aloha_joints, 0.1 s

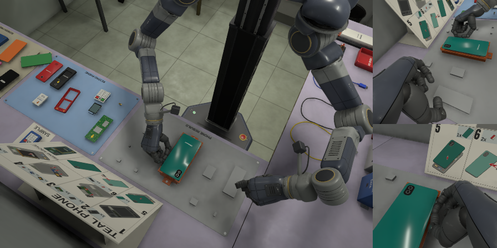R joints 52 33 -88 98 28 -51 53, 498 -28 25, 0 53 -85, 100 0 0, 0, tips 17 39 106, 20 51 107, 7 44 68, -10 42 60, -22 41 54. L joints 67 58 -70 83 95 -84 -28, 460 252 117, -29 -29 -91, -71 71 0, 17, tips 17 -24 106, 17 -69 108, 6 -43 74, -10 -41 66, -21 -39 59. Torso joints 609. Base. Camera 774 166 880, -44 -21 -87, -50 86 5
[1.172, 1.017, -1.226, 1.449, 1.652, -1.473, -0.493, 0.18, 0.017, -0.024, 0.106, 0.017, -0.069, 0.108, 0.006, -0.043, 0.074, -0.010, -0.041, 0.066, -0.021, -0.039, 0.059, 0.908, 0.576, -1.532, 1.713, 0.487, -0.885, 0.930, 0.00, 0.017, 0.039, 0.106, 0.020, 0.051, 0.107, 0.007, 0.044, 0.068, -0.010, 0.042, 0.060, -0.022, 0.041, 0.054, 0.609, 0.000, 0.000, 0.000]

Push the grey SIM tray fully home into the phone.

[1.172, 1.017, -1.226, 1.449, 1.652, -1.473, -0.493, 0.18, 0.017, -0.024, 0.106, 0.017, -0.069, 0.108, 0.006, -0.043, 0.074, -0.010, -0.041, 0.066, -0.021, -0.039, 0.059, 0.915, 0.577, -1.534, 1.715, 0.492, -0.886, 0.925, 0.00, 0.018, 0.041, 0.105, 0.020, 0.049, 0.107, 0.007, 0.044, 0.068, -0.010, 0.042, 0.060, -0.021, 0.041, 0.054, 0.609, 0.000, 0.000, 0.000]
